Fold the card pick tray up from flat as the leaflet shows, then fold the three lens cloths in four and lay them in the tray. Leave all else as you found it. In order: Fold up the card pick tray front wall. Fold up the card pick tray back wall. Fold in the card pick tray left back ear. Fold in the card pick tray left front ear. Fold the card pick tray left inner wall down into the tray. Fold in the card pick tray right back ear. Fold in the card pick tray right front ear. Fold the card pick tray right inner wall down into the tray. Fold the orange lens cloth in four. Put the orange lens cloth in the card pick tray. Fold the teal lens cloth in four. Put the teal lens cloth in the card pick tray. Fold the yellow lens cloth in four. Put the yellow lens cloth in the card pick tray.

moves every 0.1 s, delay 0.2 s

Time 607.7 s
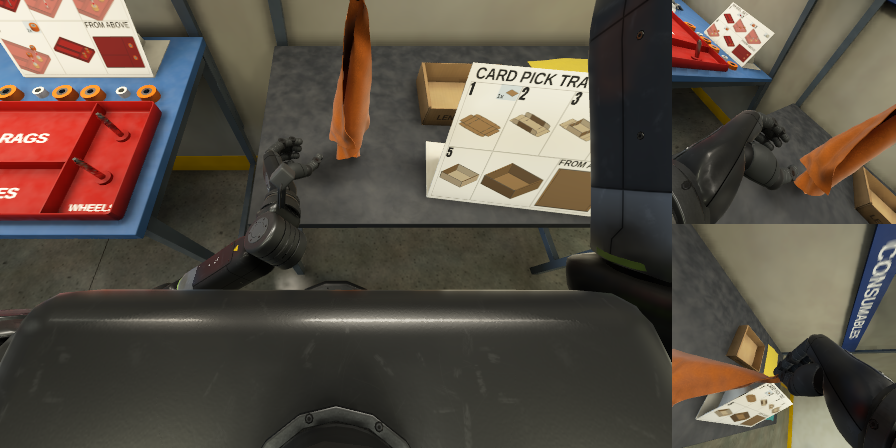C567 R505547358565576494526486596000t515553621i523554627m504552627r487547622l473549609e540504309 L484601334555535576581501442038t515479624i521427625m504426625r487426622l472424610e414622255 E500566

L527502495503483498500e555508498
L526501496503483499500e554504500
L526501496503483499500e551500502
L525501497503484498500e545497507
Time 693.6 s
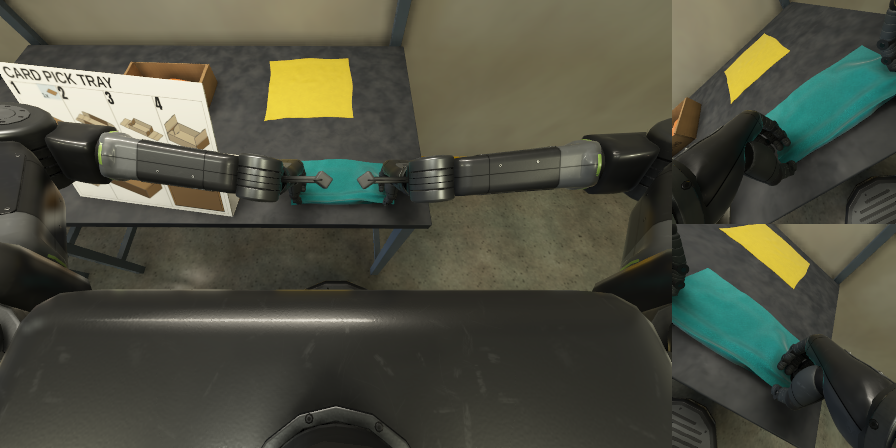C567 R529635328494599491495509600023t515527624i521566625m504566625r487567621l472568609e609563298 L475635328506599491494491401024t515472625i521434626m504434625r487433622l473431609e394564304 E500566

R500504495 L500504495499500500500e502499502
R500504494499500500500 L500504495499500500500e502499502
R500503494499500500500 L500503494
R500502494 L500502493
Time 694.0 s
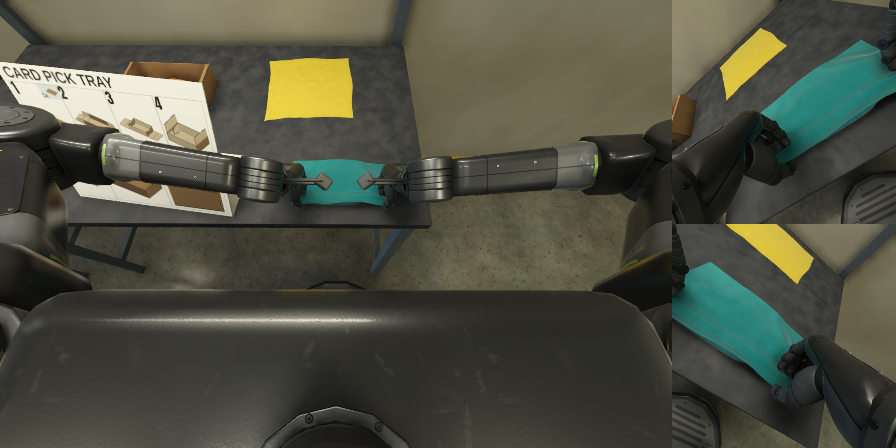C567 R529636326494599489495511599023t515527624i521566625m504566625r487567621l472568609e609564298 L475636327506599488494489401024t515472625i521434626m504434625r487433622l473431609e394564304 E500566

R500502494 L500502493
R499501493 L499502493
R499501493 L500501493
R500500493 L500500493
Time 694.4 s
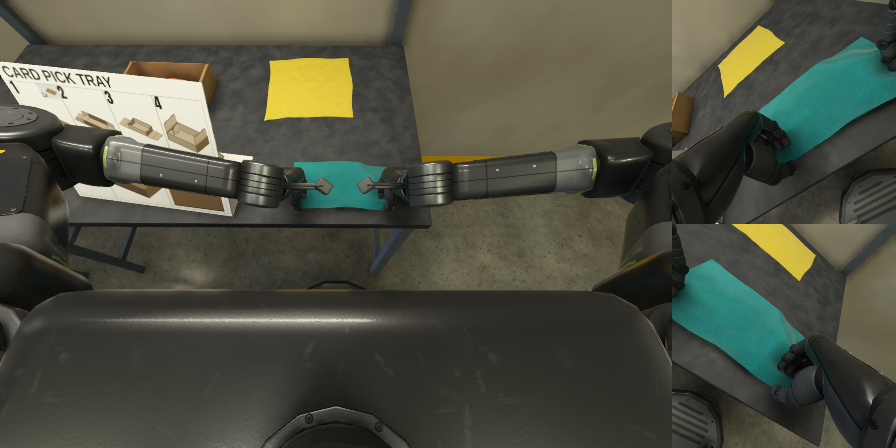C567 R529638324494599488495512599023t515527624i521566625m504566625r487567621l472568609e609565298 L475638324506599488494488401024t515472625i521434626m504433625r487433622l473431609e394565304 E500566

R500500493 L500500493
R500500493e500499500 L499500493
R500500493e500499500 L499500493
R500500493e500499500 L500500493
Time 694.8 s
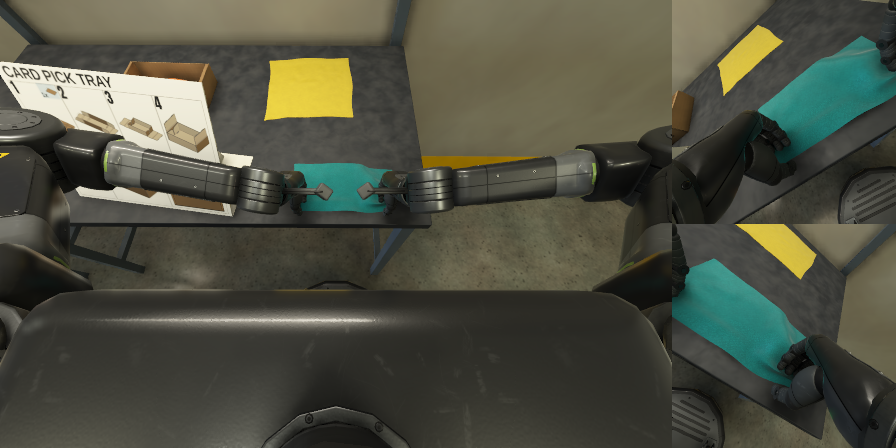C567 R529638322494599488495512599023t515527624i521566625m504566625r487567621l472568609e609566298 L475638322506599488494488401024t515472625i521434626m504433625r487433622l473431609e394566304 E500566

R500500494 L500500495
hold
hold
hold
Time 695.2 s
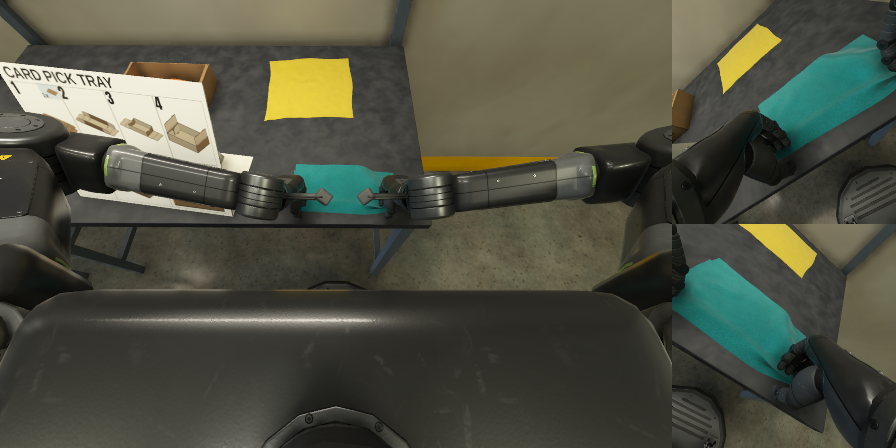C567 R529638320494599488495512599023t515527624i521566625m504566625r487567621l472568609e609566298 L475639320506599488494488401024t515472625i521434626m504433625r487433622l473431609e394567303 E500566

R499499504 L500499503500501501500
R499499508 L500499507499501501500
R499499510 L500499510
R500499510 L500499510
R500499509 L500499509
